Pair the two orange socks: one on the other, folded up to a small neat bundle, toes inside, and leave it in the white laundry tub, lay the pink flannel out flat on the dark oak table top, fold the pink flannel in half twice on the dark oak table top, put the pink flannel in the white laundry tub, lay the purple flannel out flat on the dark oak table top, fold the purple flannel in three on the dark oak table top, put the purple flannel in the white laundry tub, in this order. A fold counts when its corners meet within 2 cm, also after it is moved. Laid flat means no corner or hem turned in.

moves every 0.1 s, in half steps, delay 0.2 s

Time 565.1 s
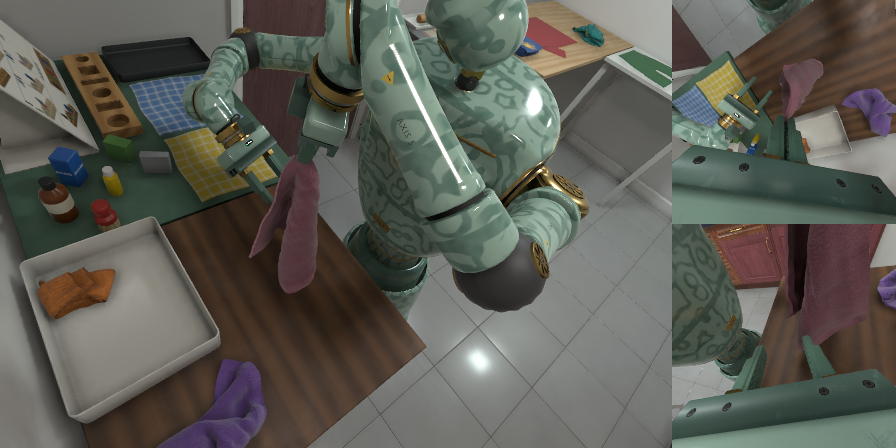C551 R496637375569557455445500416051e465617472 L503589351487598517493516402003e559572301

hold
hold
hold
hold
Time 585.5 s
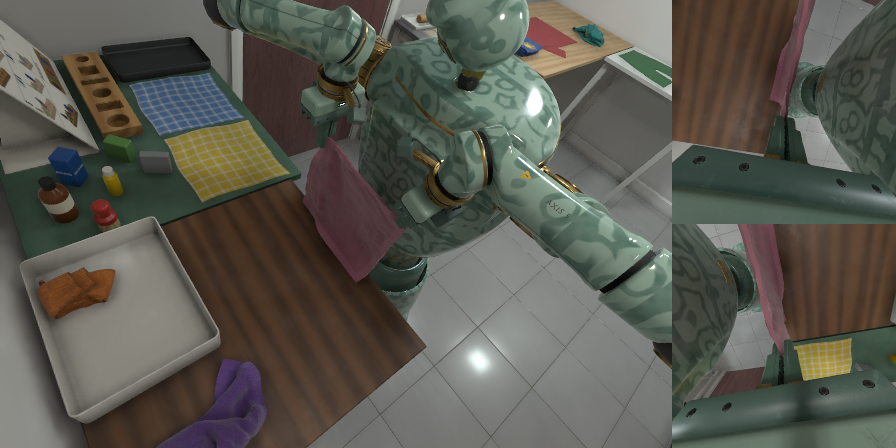C551 R513617391501600503422503438003e461578438 L550620348489596525578494562003e605566281

R422542440495500501500 L420538436508498518500
R420550439 L418546435507498516500
R420558439 L418554435507498511500
R423566442 L421562437507498509500
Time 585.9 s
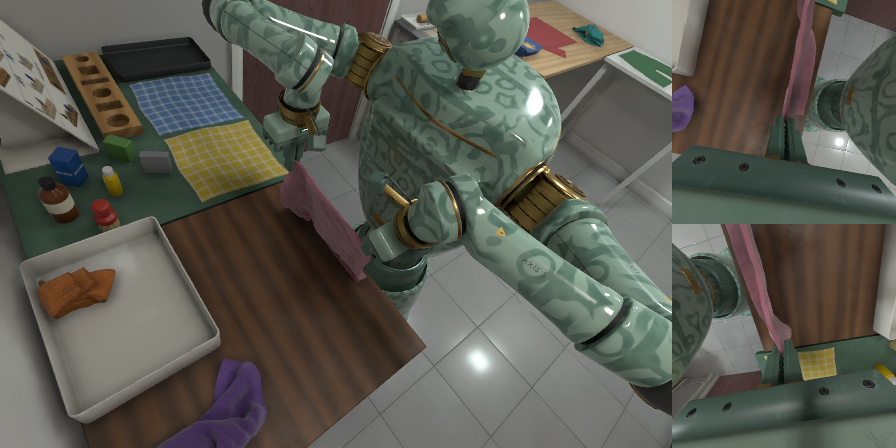C551 R496626378501600501422501438003e460583440 L534629335477593530578499562003e606578277

R428572445 L426568440505498508500
R431576447 L429574444505500508500
R435580449 L432576446505500508500
R442582454 L436580448503498507500
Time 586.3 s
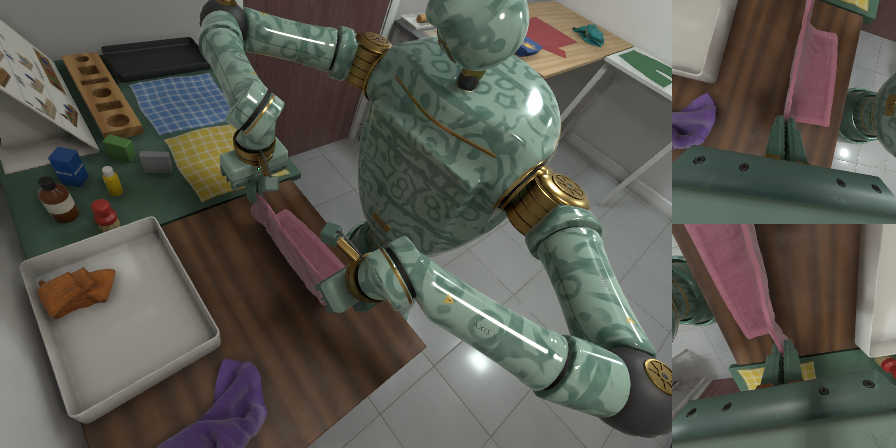C551 R481641366501600501422501438003e460589435 L518644322473590535578499562003e600591276

R449584460497500501500 L441580451501498505500e465548507
R460582469 L449578460e463542511
R471576478 L457574467e467542513
R479566485 L469562477e475536511
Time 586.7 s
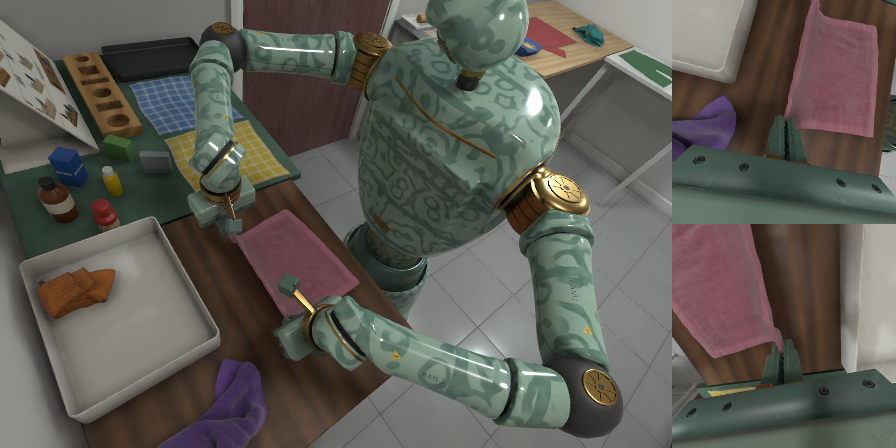C551 R469659357501600501422501438003e460599428 L506661312471588537578499562003e593602277

R486556489 L481552484e483530509
R492540493 L487536490e489520507
R496524495 L493520496
L498508499
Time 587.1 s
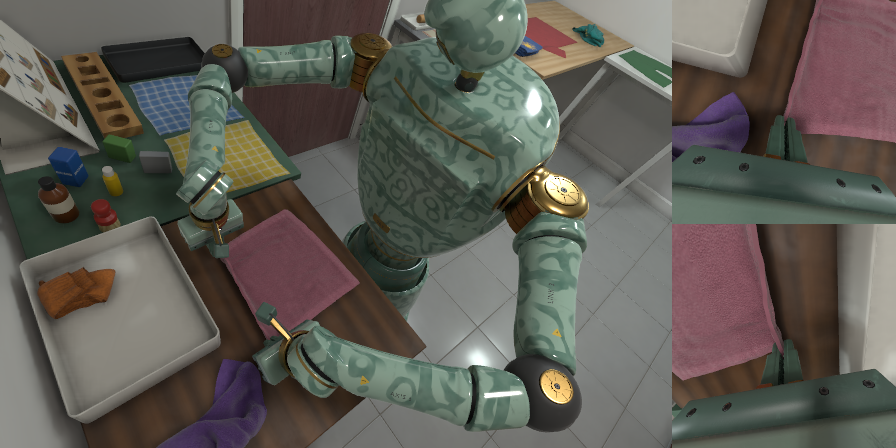C551 R466671354501600501422501438003e462606426 L501673309471588537578500563003e588609279

R500502500
hold
hold
hold
hold
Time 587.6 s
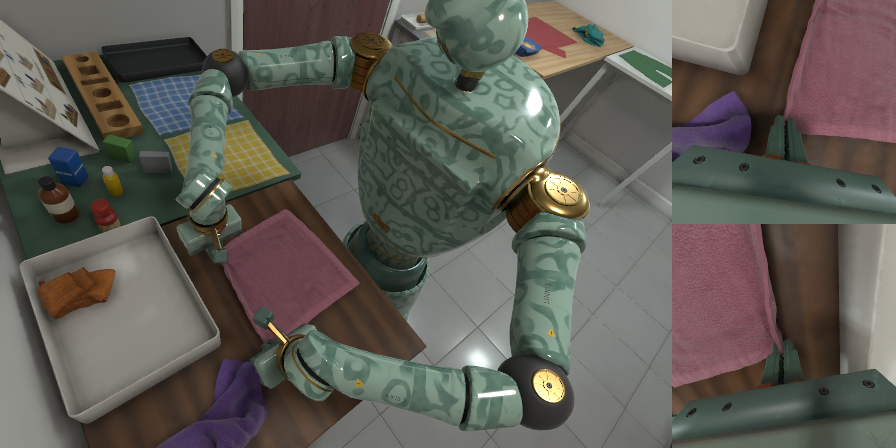C551 R465673354500600500422501438003e462607425 L501674308470588537578500563003e588609280

R496496500500500500527 L498496496502500501527
R492492498 L495492492
R488480497 L494480487
R486466496 L494466487498500499500
R495452504 L507454497493500496500
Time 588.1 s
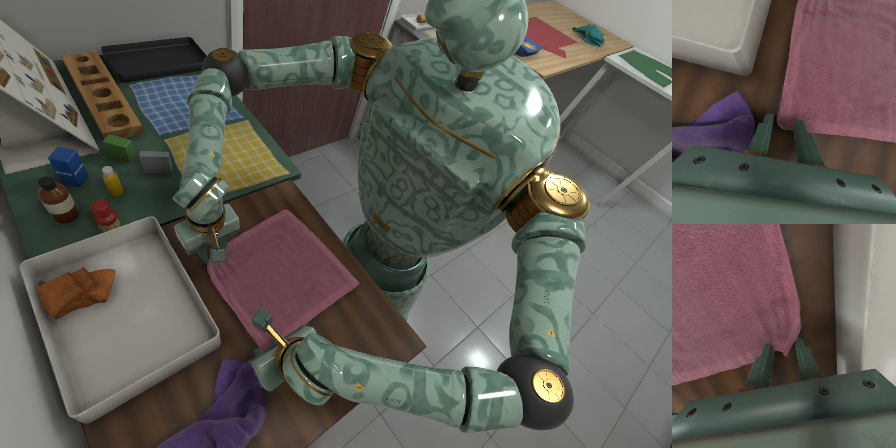C551 R464671353500600500422501438030e462605425 L500672307470588537578500563030e587609280

R512446514 L522446511489500491500
R531446530 L541448529483500485500
R547450542 L556452543476500481500
R554454546 L565458551473500479500e493426503
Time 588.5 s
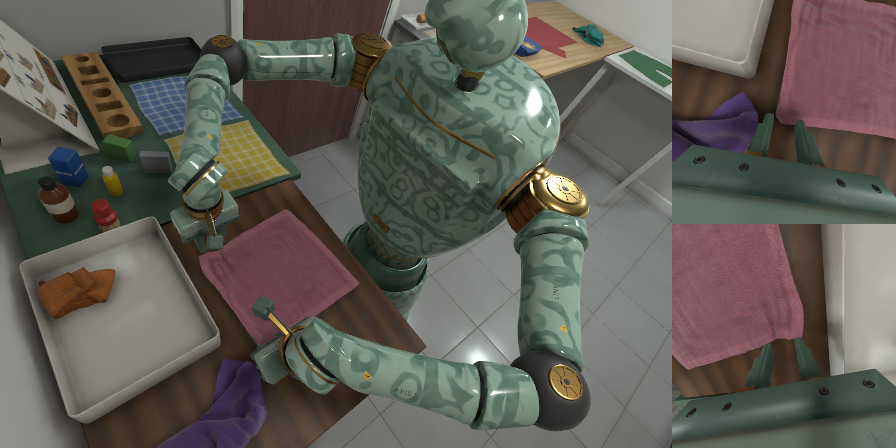C551 R466660356500600500422500438030e460599429 L504662308476592530578500563030e588600278

R557456548 L568458550472502476500
R557458545 L566460549472502476500
R552460542 L561464546476500478500
R541468533 L548474536482500483500
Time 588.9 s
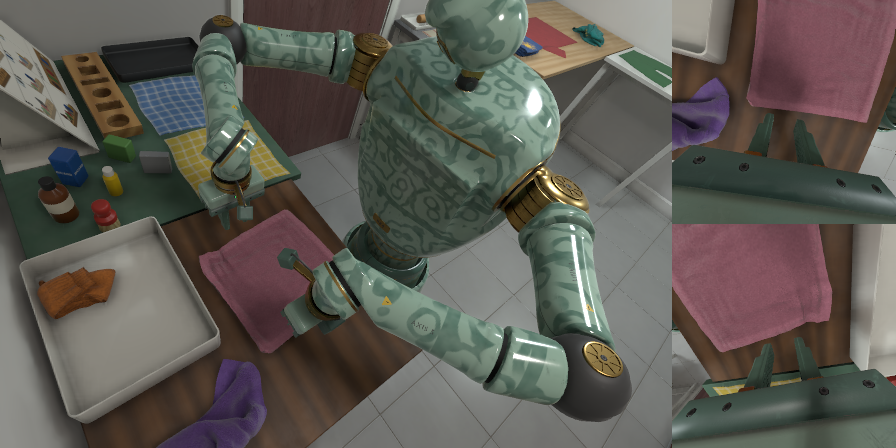C551 R477651366500600500422500438030e459595437 L517653319490599510578501563030e586585280

R526478523 L533482522487500487500
R513490510
L504496505
hold
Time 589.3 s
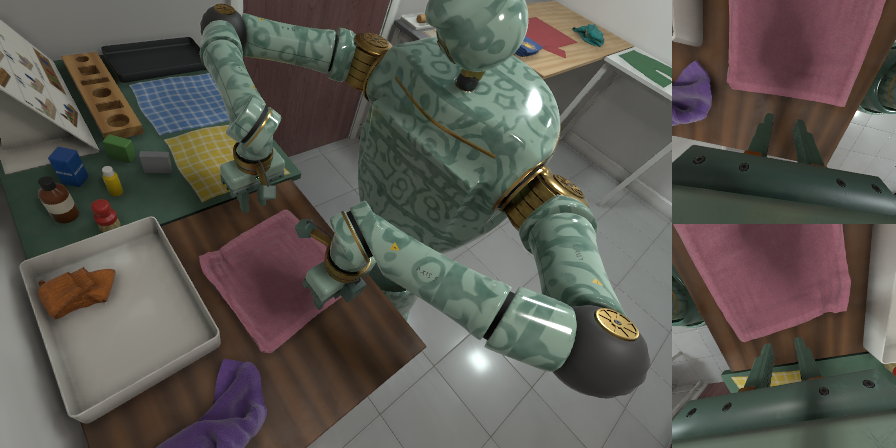C551 R483646371500600500422500438030e459592440 L524648324499600500578501563030e583577283

L502500501
R502500501500500500506 L499502502500498500477
R504504505 L482516499500488500500
R508506507 L462534494501472498500
